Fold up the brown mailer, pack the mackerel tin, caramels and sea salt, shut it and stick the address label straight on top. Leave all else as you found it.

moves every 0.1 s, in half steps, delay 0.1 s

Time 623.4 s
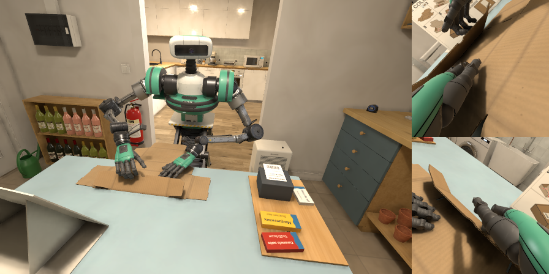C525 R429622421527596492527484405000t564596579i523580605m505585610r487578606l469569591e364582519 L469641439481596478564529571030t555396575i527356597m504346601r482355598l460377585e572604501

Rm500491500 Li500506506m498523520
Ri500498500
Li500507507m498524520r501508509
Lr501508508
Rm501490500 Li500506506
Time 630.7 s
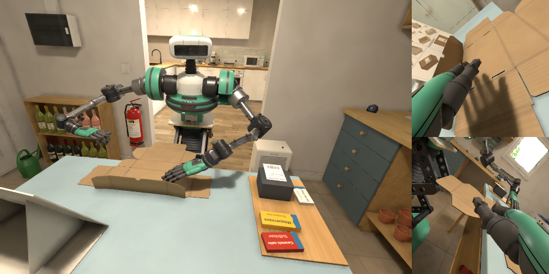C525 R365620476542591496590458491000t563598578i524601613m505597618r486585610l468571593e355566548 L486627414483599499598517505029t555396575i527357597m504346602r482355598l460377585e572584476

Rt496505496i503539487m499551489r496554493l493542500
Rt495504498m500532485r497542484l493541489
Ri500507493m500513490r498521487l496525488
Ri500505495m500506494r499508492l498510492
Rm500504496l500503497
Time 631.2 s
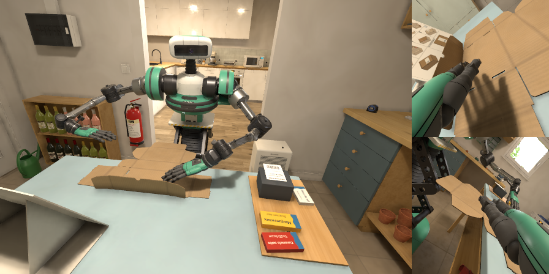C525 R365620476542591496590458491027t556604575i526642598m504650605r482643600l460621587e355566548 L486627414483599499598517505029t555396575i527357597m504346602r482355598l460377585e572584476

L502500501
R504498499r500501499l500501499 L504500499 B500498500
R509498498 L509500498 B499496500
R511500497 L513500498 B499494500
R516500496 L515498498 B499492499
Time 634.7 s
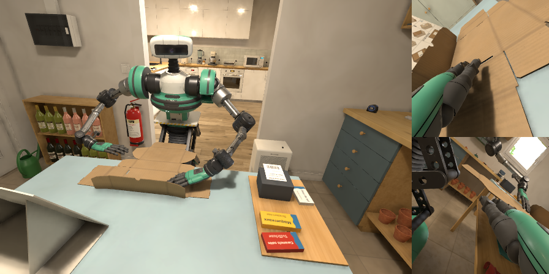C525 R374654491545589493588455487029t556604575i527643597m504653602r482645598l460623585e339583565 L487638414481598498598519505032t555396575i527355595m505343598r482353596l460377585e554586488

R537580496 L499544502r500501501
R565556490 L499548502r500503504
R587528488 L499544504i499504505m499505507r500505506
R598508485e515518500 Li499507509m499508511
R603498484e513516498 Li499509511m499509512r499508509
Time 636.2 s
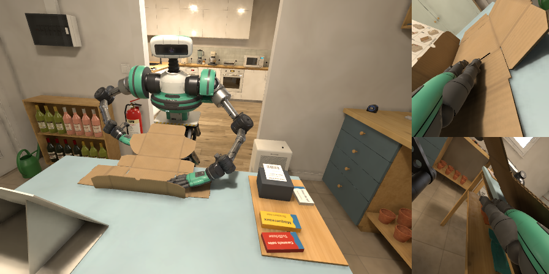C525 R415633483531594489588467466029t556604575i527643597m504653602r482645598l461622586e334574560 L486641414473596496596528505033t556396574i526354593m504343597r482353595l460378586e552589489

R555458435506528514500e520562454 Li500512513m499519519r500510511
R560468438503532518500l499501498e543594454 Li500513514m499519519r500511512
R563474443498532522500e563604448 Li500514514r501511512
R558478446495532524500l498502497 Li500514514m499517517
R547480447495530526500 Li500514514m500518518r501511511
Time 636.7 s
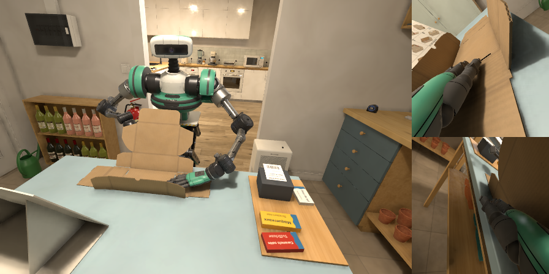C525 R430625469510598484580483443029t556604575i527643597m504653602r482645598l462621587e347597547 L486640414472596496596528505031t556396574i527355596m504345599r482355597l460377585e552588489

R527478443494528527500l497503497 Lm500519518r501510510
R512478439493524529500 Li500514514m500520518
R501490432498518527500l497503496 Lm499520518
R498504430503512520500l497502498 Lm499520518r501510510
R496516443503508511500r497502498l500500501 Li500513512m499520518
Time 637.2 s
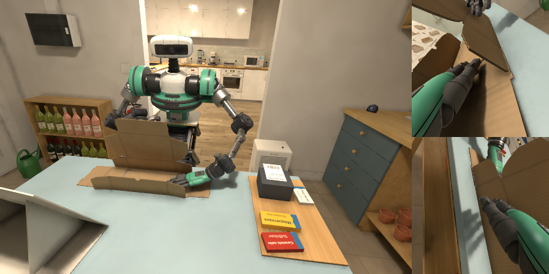C525 R433621454484597482570498429029t556604575i527643597m504653602r485644599l459624583e363607526 L486640414472596496596528505030t556396574i527356596m504345600r482355598l460377585e552588489

R495522461503504503500r496502498l501499502 Lm499521519
R496524472503500497500r496501498l502499502 Li499513512
R495526474504500495500l501499501 Li499514513
R497530476508502494500m499500500r498500499 Lm499522519r501510509
R497534476510502495500
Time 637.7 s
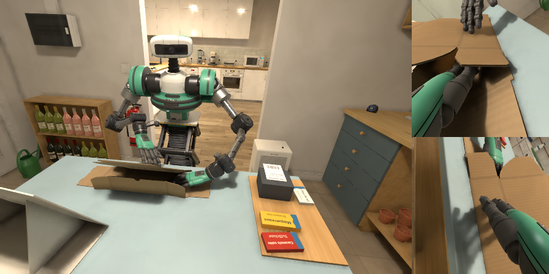C525 R432625447486598483570497428030t556604575i527643597m507654601r482646596l460623586e364607525 L486640414472596495596528505030t556396574i526357597m503346601r481356599l460377585e552588489

R498530479511502499500m496500501 Lm501522519r502509508
Rm495499502 Li501513512
hold
Rm494500500
Rm493500500r499499502
Li501512511r503508508
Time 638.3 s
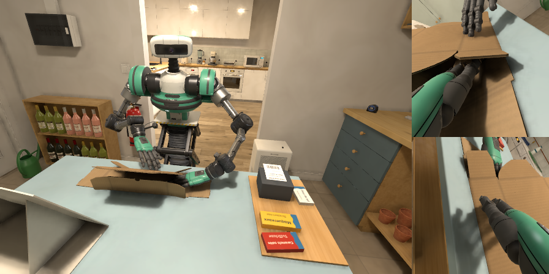C525 R432627446490598482570494429030t556604575i527643597m507655600r482646595l460623585e363607526 L486640414472596495596528506029t556396574i526357597m504346601r482357599l460377585e552588489

Rm492499500 Lm501522519
Rr499498503
Rm492499501r499498502 Lm501522519r503507507
R498514491m492497503 Lm501522519
R501490511507506512500r500495505
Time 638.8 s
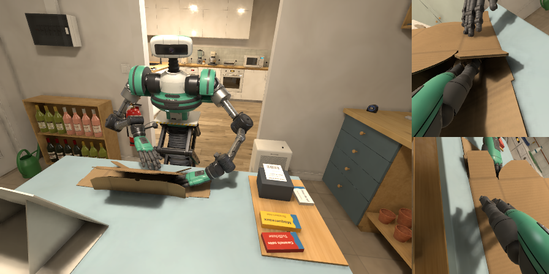C525 R433626446490598482570494429030t556604575i527643597m505654601r481645598l460623585e363607526 L486640414472596496596528506029t556396574i527357597m504346601r482356598l460377585e552588489

R503468532502504515500m492497502r500495505 Lr502507507
R502468551500500508500m495498502r500500499 Li500512511m501523520
R503482561499494496500m503501500r500504495 Lm500523520r501507507
R499504560505488483500m506502499r500505493
R497518551507482475500r500504493 Li499512512m499524520
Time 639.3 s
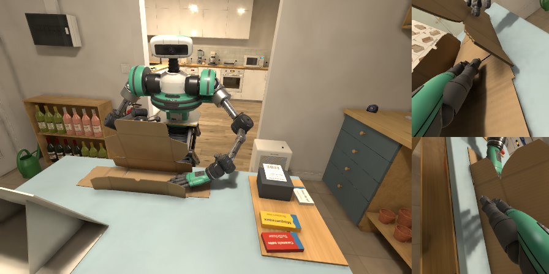C525 R433621460491597479573492432029t556604575i527643597m502653602r482641602l460623585e358606534 L486640414472596496596528505030t556396574i528357597m505346601r483356598l460377585e552588489

R490522541507480475500r500504494 Lr501507507
R482518532507478477500r500502497 Li499512512m499524521
R472514525506480481500 Lm499525521r500506507
R462514522505484485500 L510538507i499512512
R439510522505492489500 L516500511507500475500
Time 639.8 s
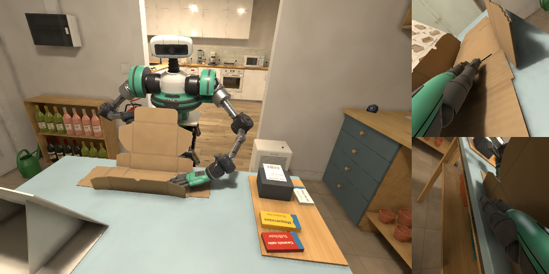C525 R428625470514598484581480445030t556604575i527643597m504653602r482645597l460623585e343592549 L486640414472596496596528505030t556396574i527357597m504346601r482356598l460377585e553588490

R420506522506498495500e438392542 L521460514
R427502520504500499500 L521442514i500511510r502505506
R442500520504502499500e464402523 L516438515504498487500i500499498m501515510r500497496
R447500518e487444536 L511434512502496492500i500490490m501503501
R437498523504504499500e516498573 L509420513501494496500i500489489m500482487r499496495
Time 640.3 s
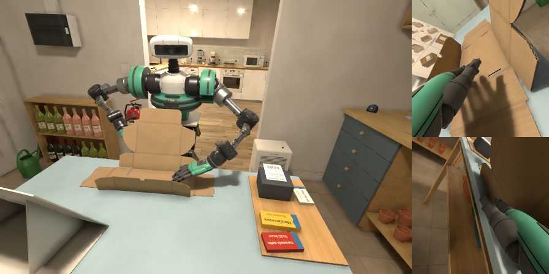C525 R410625475517598487581479445030t556604575i527643597m504653602r482645597l460623585e331567558 L491625417481598498598519508014t556396574i526364605m504370621r483359602l460377585e560581491

R421494533506508502500e540528606 L506408514502490499500i500492492m500478483r499496496e533460510
R413490541505514504500e554526614 L494416505505482506500m500483485
R414486544507520506500e564524607 L478440491507474512500m500494494r500498498
R416484544508522509500e581540595 L466468480509470517500m500497497
R418484545508522509500e588546578 L462486474509470519500
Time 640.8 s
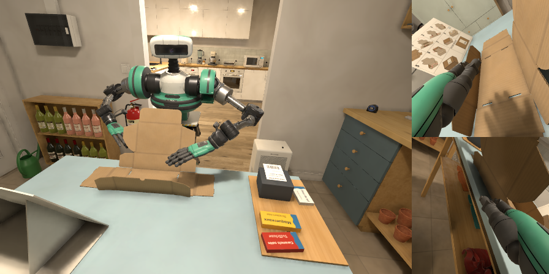C525 R388621485513598488572483433030t556604575i527643597m504653602r482645597l460623585e347575587 L487607417475597499593525527029t556396574i526356597m504347603r482355598l460377585e565575492

R442490533505514506500e560528545 L460494474509470519500m500499498
R475498514503506503500e522510517 L458492473509470519500m500498497
R495502503 L458494473509470519500m500498497
L460494474509470519500m500499498
L460494474507470519500
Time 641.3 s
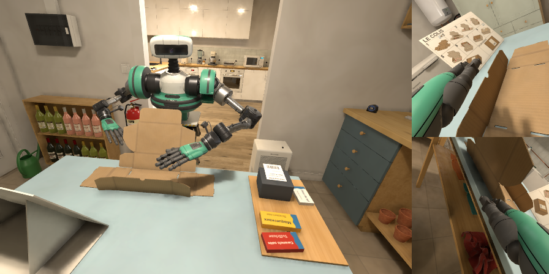C525 R381620489509599489568486428030t556604575i527643597m504653602r482645597l460623585e355579593 L475604410458591498576536554029t556396574i526356597m504348604r482355597l460377585e561578491

L460492474507470519500m500498497
L459492475507468519500m500497496
L457492475509468519500m500497496
L457494475509470519500
L457494475507470519500
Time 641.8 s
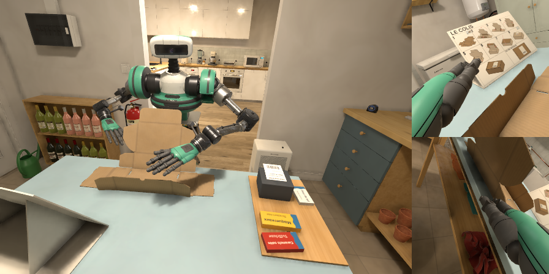C525 R381620489509599490568486428030t556604575i527643597m504653602r482645597l460623585e355579593 L463602402444583492550542576028t556396574i526356597m504349606r482355597l460377585e557581488

L459492475507470519500
L459492477507470519500
L472494483504478514500e474522495
L488498492
L499500498500498500500
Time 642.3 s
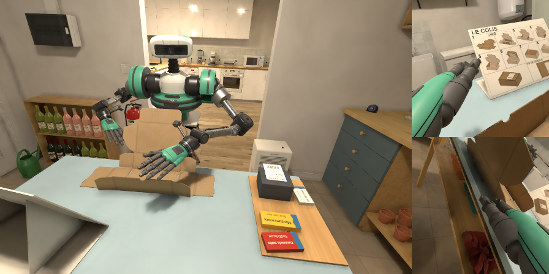C525 R381620489509599490568486428030t556604575i527643597m504653602r482645597l460623585e355579593 L455600397436575483527543586028t556396574i526356597m504349606r482355597l460377585e551586486

hold
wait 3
R499498498
hold
hold
hold
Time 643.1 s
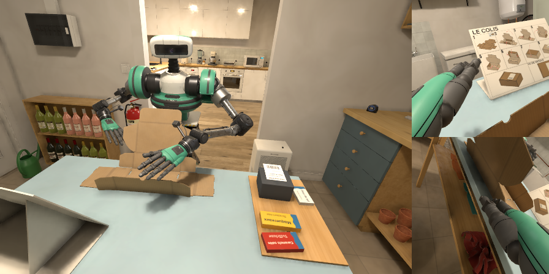C525 R380620489509599490568486428030t556604575i527643597m504653602r482645597l460623585e354579593 L455600397437576483527542586028t556396574i526356597m504349606r482355597l460377585e551586486

Lt505504502i500503503
Lt521525515i498512512m500504503r500503504l500501501
Lt519554534i496524521m500519514r502514512l503504505
Lt492580544i495531522m500534517r504524518l506508509
Lt447589535m500534512r504524516l509514514
Lt443564517i499515507m500521505r503519509l509514512
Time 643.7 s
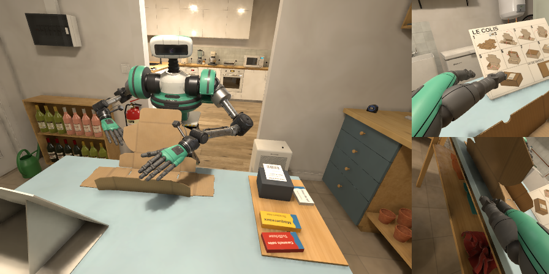C525 R380620489509599490568486428030t556604575i527643597m504653602r482645597l460623585e354579593 L455600397437576483528542586066t568462616i522384620m504377623r485374613l465383592e551586486

Lt464532502m500511501r501516506l506510508
Lt488514497i500503501
Lt493506498r500505502
Rt505497501i500497503m500499500
Rt521476515i498489512m500492508r501497504
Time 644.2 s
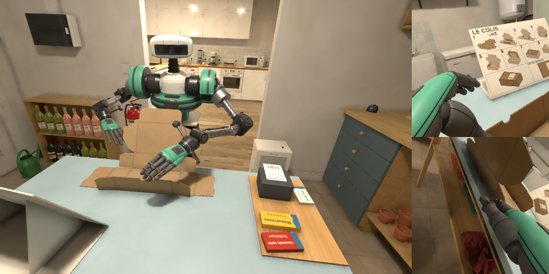C525 R380620489509599490568486428030t556604575i527643597m504653602r482645597l460623585e354579593 L455600397437576483528542586096t517511623i521394624m504394625r487393621l472396602e551586486

Rt519447533i496475521m500476517r502487512l503496505
Rt492420545i495468522m500468518r504476519l506491510
Rt447410535m500466513r504474516l510484514
Rt443436517i498486507m500477507r503482510l508489510
Rt465466501m500487503r502485506
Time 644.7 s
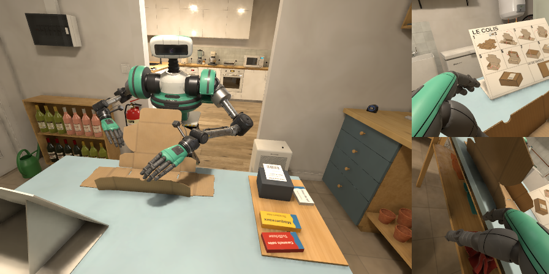C525 R380620489509599490568486428087t542510626i521609622m504614623r486618617l468610598e354579593 L455600397437576483527542586096t515512623i521394624m504394625r487393621l472396602e551586486

Rt489486497l502497502
Rt493499499i500498501m500497500r500493502l501496503 Lt500499500i500503501m500502500r500502500l500501500
R505498497495492494500t494507500i500495501m500495500r500493500l502494504 L506512502500498500500t500494501i500511501m500507500r500507500l500505503
R509498492489482486500m500495500 L516530503500496500500t500489501i500516501m500512500r500512500l500508504
R510496486484476483500t499506500i500494500m500495500r500495500 L520540502500494500500t500485501i500513500m500513500r500512500
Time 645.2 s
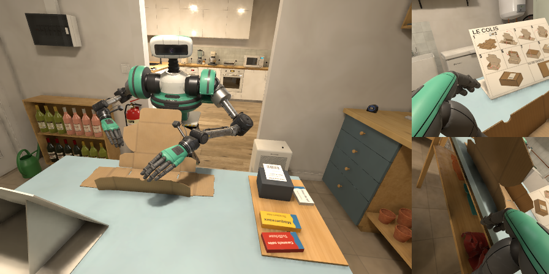C525 R381620488513598488571482432093t516495624i521602625m504603625r488603621l472603603e354580592 L456602397437576482527542587092t515508624i521403625m504399625r487398621l472398604e552587488

R512496487483474480500t500506500i500494500m500495500r500494500l500497502 L518544501500494500500t500487500i500511500m499512500r500512500l500507503
R512498487483472480500t500506500i500494500m500495500r500494500l500496502 L512546503t500488500i500512500m499512500r500512500l500507503
R510498486482474482500t500506500i500494500m500495500r500495500 L505548506t500488500i500512500m500512500r500512500l500511503
R510496486482474482500t500507500i500494500m500495500r500494500l500498501 L500546508t500488500i500512500m500512500r500512500l500514501
R512498487483474480500t500507500i500494500m500495500r500494500l500498501 L500544515t500489500i500505500m500512500r500512500l500512500
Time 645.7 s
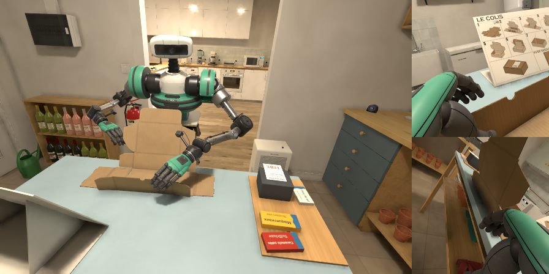C525 R385619484533592478580460455075t515504624i521593625m504596625r488595621l472597606e353587585 L459614398438576480524542587052t515487625i521423625m504419625r487418622l472413610e552591491

R511498484483474480500t500506500i500494500m500495500r500494500l500497501 L500532513t500491500i500505500m500505500r500505500l500510499
R511498484482474482500t500505500i500494500m500495500r500494500l500496502 Lt500498500i500503500m500505500r500505500l500505500
R511498484484474483500t500504500i500494500m500495500r500494500 Lt500497500m500503500r500503500l500504500
R511498484484474483500t500503500i500494500m500495500r500495500l500495502 Lt500497499i500502500m500502500
R511498484482474482500t500503500i500495500m500495500r500495500l500492501 L500500500t499500500i500501500
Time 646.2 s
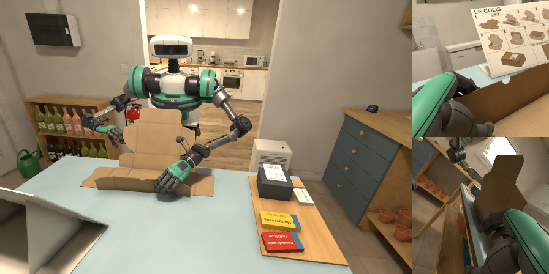C525 R389618480554580475579441483058t515513624i521583625m504588625r488585621l472593608e351593574 L459620399438576480524542587033t515478625i521430625m504429625r487429622l472426609e552593493

R513498485483474480500t500503500i500495500m500495500r500495500l500496501e491518452 Lt500497500i500502500m500501500
R513498485485474481500t500503500i500495500m500495500r500495500l500495500 Lt501491498i500505499m500503499
R511498484484474483500t500503500i500495500m500495500r500495500l500495500 Lt500499500i500499500m500501500
R507498490487482488500t500503500i500496500m500495500r500495500 Li500498500
Rt500503500i500496500m500495500r500495500l500496500
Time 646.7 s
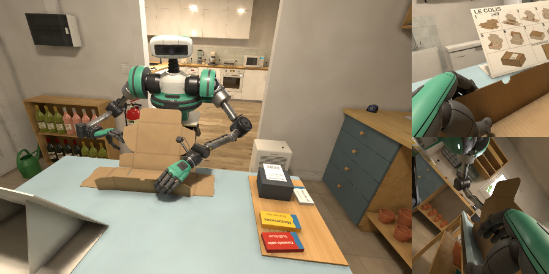C525 R392617476572566479569428511046t515517624i521575625m504580625r488578621l472582609e350598561 L459620399438576480524542587026t515473624i521432625m504431625r487429622l472427609e552593493

R502500501t500503500i500496500m500495500r500495500l500495500
Rt500503500i500496500m500495500r500495500 Lt500501500
Rt500503500i500496500m500495500r500496500l500496500
R501500498t500504500i500496500m500495500r500496500l500495500 Lt500495500i500504500m500505500r500505500l500505500
R505502497i500496500m500495500r500496500 Lt500495500
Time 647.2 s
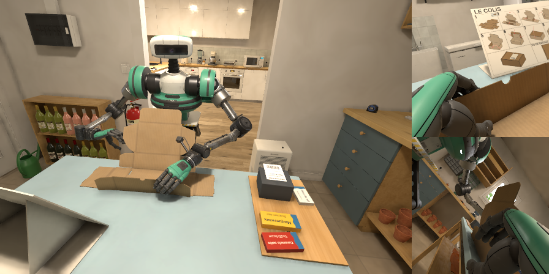C525 R393617476573565479568428513034t515521624i521569625m504572625r488570621l472576609e350598561 L459620399437576480524542587030t515476624i521430625m504431625r487430622l472427609e552593493

R507504496t500504500i500496500m500495500r500496500l500495500 Li500504500m500505500r500505500l501505500
R507502496t500504500i500496500m500495500r500496500l500495500 Lt500496500i500504500m500505500r500505500l501505500
R506502495t500504500i500496500m500495500r500496500l500495500 Li500504500m500505500r500505500l500505500
R508504494t500504500i500496500m500495500r500496500l500495500 Lt500496500i500505500m500505500r500505500l500505500
R508504494t499504500i500496500m500495500r500496500l500495500 Lt500496500i500499500m500505500r500505500l500505500
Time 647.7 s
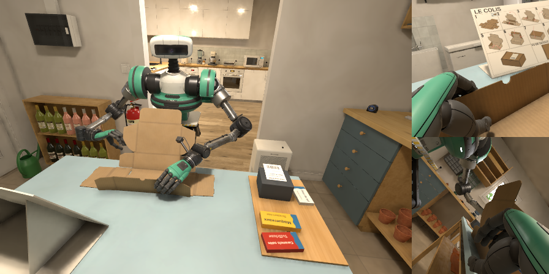C525 R395618475573565479568428513021t516527624i521563625m504564625r488564621l472568609e351599560 L459620399437576480524542587016t515469624i521437625m504439625r487438622l472436609e552593493

R507504496t499504500i500496500m500495500r500496500l500494500 Lt500496500i500498500m500505500r500505500l500505500
R507504496t500504500i500495500m500495500r500496500l501494500 Lt500496500i500498500m500505500r500505500l500505500
R507504496t500505500i500495500m500495500r500496500l501494500 Lt500496500m500505500r500505500l500505500
R507502496t500505500i500495500m500495500r500496500l500494500 Lt500496500m500505500r500505500l500505500
R507502496t500505500i500495500m500495500r500496500l500495500 Lt500496500r500504500l500504500
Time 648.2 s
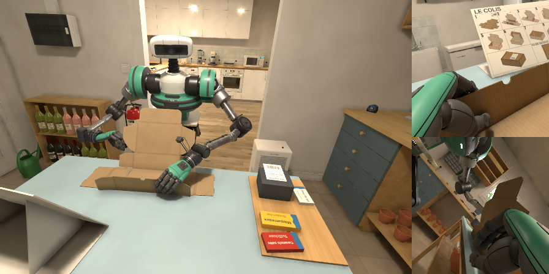C525 R397619473573565479568428513007t515533624i521556625m504556625r488557621l473559609e351600559 L459620399438576480524542587006t515463624i521436625m504447625r487446622l472444609e552593493

R507502496t500505500i500495500m500495500r500495500l500495500 Lt500496500
R506504495t500505500r500495500 Lt500495498i500503499m500502499r501500500l501500500
R506504493t500505500 L500502500t502482492i500510497m501506497r500499500
R508504494 L500506500t504470484i499517494m501510494l500499500
R507504496t501509497i500495498m500498499 L500510500t504468482i499517494m501511494
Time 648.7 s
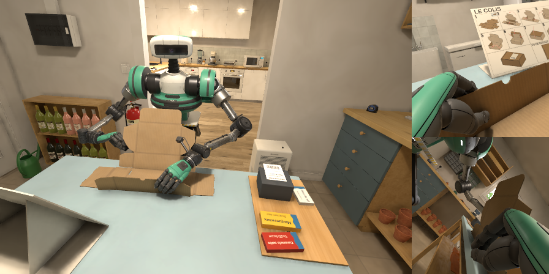C525 R399620472573565479568428513000t515540625i521551626m504550625r488551622l472553609e352601557 L459620399438576481524542587000t516458623i521439625m504449626r488448622l473446609e552593493

R507504496t502518493i499490496m500495498 L500514500t503470483m501512493
R506502495t501514495i499492497m500496498 L500514500t502471484i499517493l500501500
R503502497t501506498i500495498m500499499 L500514500l501502499
Rt501501499i501497499m500501500 Lt501473485m500513493
hold
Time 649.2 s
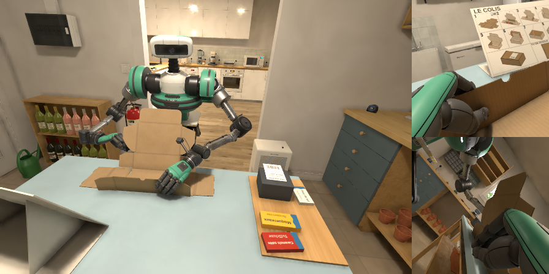C525 R400621471573565479568428513000t515542624i521551626m504549625r488551621l472553609e353602557 L459621400438576480524543587000t518455622i520440624m505449625r487448622l473447609e552593493

hold
Rm500499500 L498516501t499473485i500515494m497514492l500499500
L498520501
L499522502
hold
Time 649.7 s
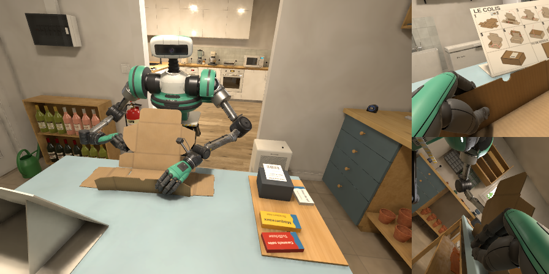C525 R400621471573565479568428513000t515541624i522551626m504549625r488551621l472553609e353602557 L459621400438576480524543587000t519455622i521440624m504449625r487448622l473447608e552593493

Lt498474486i499516494l501500500
hold
R504502495
R527514479500498500500
R545526461i499497499 Lt497475486l500499500
R530520446502498501500
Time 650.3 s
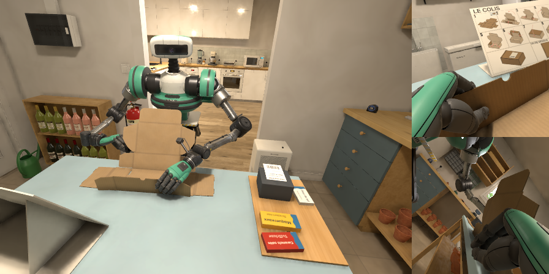C525 R405624468573565479568428514000t515541624i522551626m504549625r488551621l472553609e355604552 L459621400438576480525543587000t518455622i520440624m504449625r487448622l474447608e552593493

R507508440507498498500
R495498438514498496500
R495494438521498494500 Lt496475487
R495490438521498494500e504494428
R497490439514496496500e506490429
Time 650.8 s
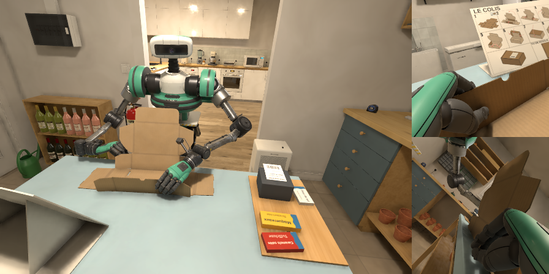C525 R406623452577563490564423506000t515541624i521551626m504549625r488551621l473553609e357605534 L459621399438576480524543587000t518454622i520439624m504449625r487448622l474446608e552593493

R502492438509496498500
R507494440508496500500 Lt495476487i500517493m502514491l499499501
R513496441506498500500
R519498443504498499500
R528496448504496501500
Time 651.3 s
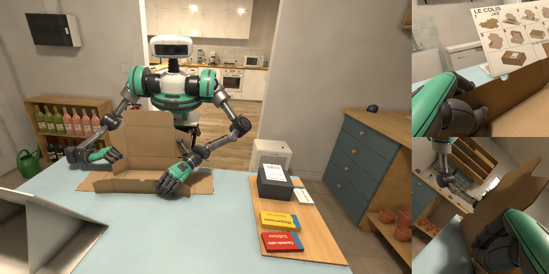C525 R408622437578562497562422502000t515541624i521551626m504549625r488549621l473553609e363603515 L459621399438576479524544587000t518454622i520439624m502450625r487448622l473445609e551593493

R537496453505494506500 Lt494477488i500518493l500501500
R545498461503490511500t501504499
R554502474503486520500 L499522502504500501500
R558508494501484523500t501504499
R555514510500484523500 Lt493476487m503514491l500501500
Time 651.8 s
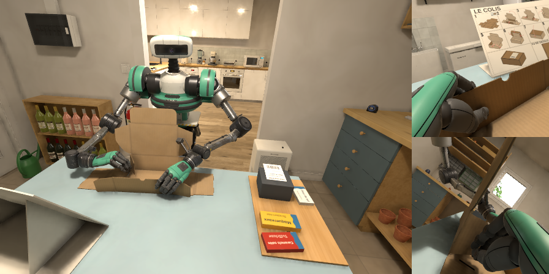C525 R420622430569572507571430508000t515541624i521550625m504549625r488550621l473553609e369598502 L459621399438576480524543587000t518454622i521439624m502450625r487448622l473446609e552593493

R550514523497486518500t500503499i500499499
R539512530498490514500
R523508521
R507502506499498502500 Lt492477487l501501499
Lt502472483m501511494l500501500
